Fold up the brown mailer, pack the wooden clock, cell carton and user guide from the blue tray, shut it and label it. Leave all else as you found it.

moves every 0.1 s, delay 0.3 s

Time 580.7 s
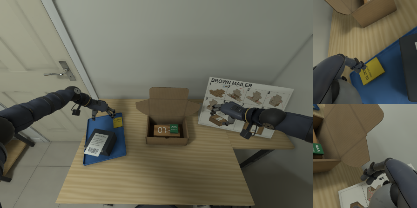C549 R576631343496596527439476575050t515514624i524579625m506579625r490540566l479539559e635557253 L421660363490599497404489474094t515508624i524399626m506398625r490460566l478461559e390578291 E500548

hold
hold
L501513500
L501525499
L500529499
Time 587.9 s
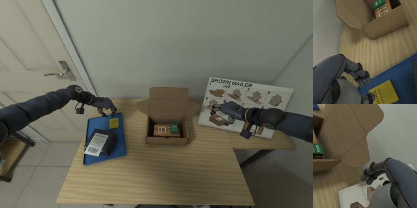C549 R576631343496596527439476575050t515514624i524579625m506579625r490540566l479539559e635557253 L430652363500600500405499469013t515468625i524441625m506439625r490460566l478461560e387576289 E500548

Lt500495500i500505500m500505500
L500502500t500505500i500494500m500494500
L501508501500501500500t500515500i500485500m500484500
L501515502500502500500t500523500i500473501m500478500
L501518502500503500500t500526500i500474500m500475500
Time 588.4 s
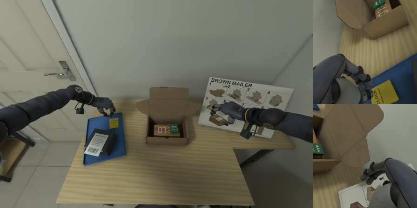C549 R576631343496596527439476575050t515514624i524579625m506579625r490540566l479539559e635557253 L430652363500600500405499469000t515460625i524448626m506447625r490460566l478461560e387576289 E500548

L501518503500503500500i500482499
L501518503500503500500
L501518502
L501518501501501500500
L500518500501501500500
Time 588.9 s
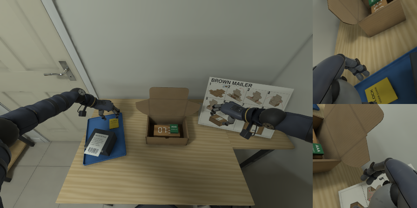C549 R576631343496596527439476575050t515514624i524579625m506579625r490540566l479539559e636557253 L431660364500600500404500472056t515489625i524418626m507417625r490460566l478461560e391580291 E500548

L500517500500501500500
L500516500
L500514500
L500512500
hold
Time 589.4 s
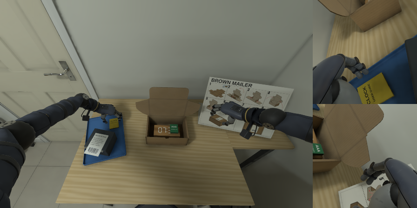C549 R576631343496596527439476575050t515514624i524579625m506579625r490540566l479539559e636557253 L431670365500600500403500475063t515492625i524415625m507415625r490460566l478461560e399588293 E500548

L500502500
hold
hold
Lt500496500i500506500m500505500
hold
Lt500496500i500505500m500505500
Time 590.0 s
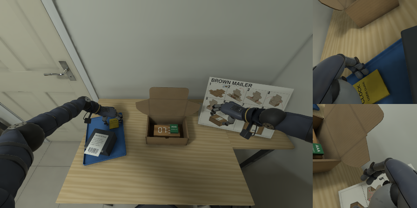C549 R576631343496596527439476575050t515514624i524579625m506579625r490540566l479539559e635557253 L431674365500600500403500475063t515492625i524415625m507415625r490460566l478461560e401590294 E500548

Lt500496500i500505500m500505500
Li500505500m500505500
Lt500501500i499500500m500505500
Lt500496500i499501500m500501500r500500499
L500500500t501492499i499502500m500501499r500500498l501500498
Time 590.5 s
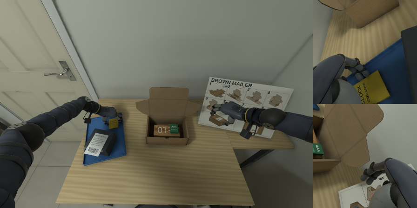C549 R576631343496596527439476575050t515514624i524579625m506579625r490540566l479539559e635557253 L431674365500600500403500475052t515489625i524422625m507421625r490460566l478461560e401589294 E500548

Li500503500r500500497
Lt500492499i500504499m500503499r500500497l501500497
Li500505499m500505499r500500497
Ll500500498
Lr500499498l500499498
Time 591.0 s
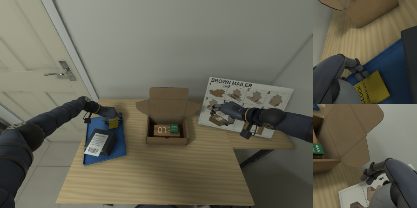C549 R576631343496596527439476575050t515514624i524579625m506579625r490540566l479539559e636557253 L431674365500600500403500475051t515487624i523422625m507421625r490460564l479461557e401589294 E500548

hold
L500500500
L500499500
Lt500492500m500503500r499499499
hold
Lt500493499i500504500m500504500
Lt501493499i500505500m499505499r500499499l500500499
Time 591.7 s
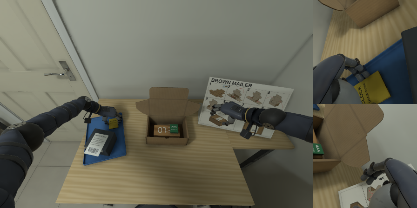C549 R576631343496596527439476575050t515514624i524579625m506579625r490540566l479539559e635557253 L431674365500600500403500475048t515486624i524424625m507423625r491459561l479460555e401589294 E500548

Lt501492499i500505500m499506499r500499498l500500498
L499502500t501491499
Li500504500r500499498l500499498
Lr500499498
L500500500
L499495500
L499486500e489488499
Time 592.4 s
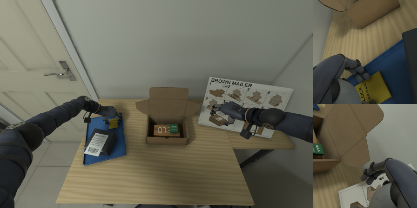C549 R576631343496596527439476575050t515514624i524579625m506579625r490540566l479539559e635557253 L431673365500600500403500475040t515481624i524428625m506426625r490457557l478459552e401589294 E500548

L497472499e481480497
L495461497e476476493
L495456496500498500500e474475489
L498457495500495500500e475475488
L506466491500489500500e475477485
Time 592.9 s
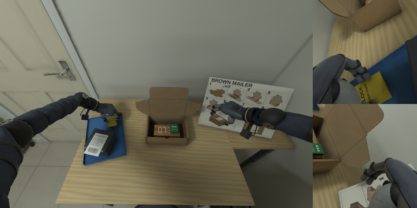C549 R576631343496596527439476575050t515514624i524579625m506579625r490540566l479539559e635557253 L430662365500600500403500475040t515481624i524428625m506426625r490457557l478458552e393582292 E500548

L513477487500483500500e477480484
L518487485499481499500e482484485
L519493486500481499500e488484491
L520497486500481500500e492484495
L520498486500480500500e494487496
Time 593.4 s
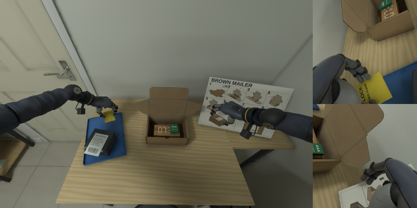C549 R576631343496596527439476575050t515514624i524579625m506579625r490540566l479539559e636557253 L434647360499600500411499454040t515481624i524428625m506426625r490457557l478458552e381570284 E500548

L521498486499480499500e496492497
L521498485499480499500e498501497
L522498486500480500500e500508498
L524499487500480500500
L529499490500480500500
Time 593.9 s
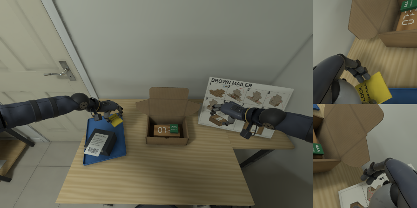C549 R576631343496596527439476575050t515514624i524579625m506579625r490540566l479539559e635557253 L445646352500600499433499426040t515481624i524428625m506426625r490457557l478458552e378565282 E500548

L535499492501481500500
L544500496501482500500
L551501499500484500500
L555501502500486500500e544520531
L556502503500487500500e549517531
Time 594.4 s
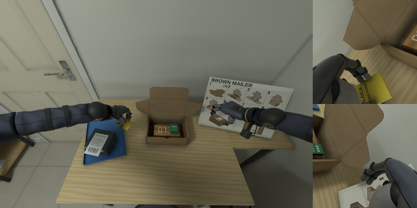C549 R576631343496596527439476575050t515514624i524579625m506579625r490540566l479539559e636557253 L462645347500600500463500407040t515481624i524428625m506426625r490457557l478458552e385575287 E500548

L555503503500488500500e552517527
L555503503500488500500e556517523
L555502504501488500500e559514520
L550502503501490500500
L530501501500494501500
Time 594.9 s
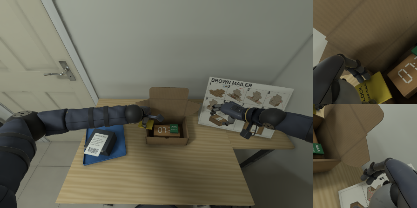C549 R576631343496596527439476575050t515514624i524579625m506579625r490540566l479539559e635557253 L489646348500600499484499401040t515481624i524428625m506426625r490457557l478458552e405583299 E500548

L510500500
hold
hold
hold
L500502500
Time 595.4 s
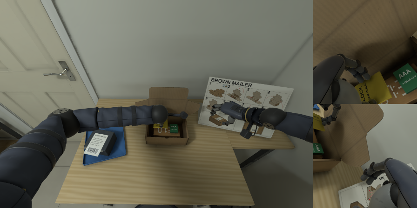C549 R576631343496596527439476575050t515514624i524579625m506579625r490540566l479539559e635557253 L506647349500600499497499400040t515481624i524428625m506426625r490457557l478458552e426588306 E500548

L500515500
L499529500
L499533499
L500527499e504510495
L500519499e503506497
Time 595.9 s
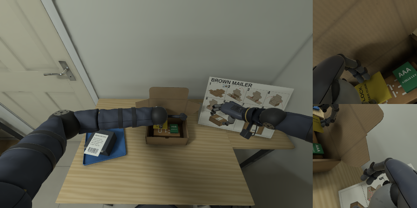C549 R576631343496596527439476575050t515514624i524579625m506579625r490540566l479539559e635557253 L505653349499600499496499400040t515481624i524428625m506426625r490457557l478458552e427591304 E500548

L500512500e502504498
L500506500
hold
hold
Lm500505499r500500499l500500499
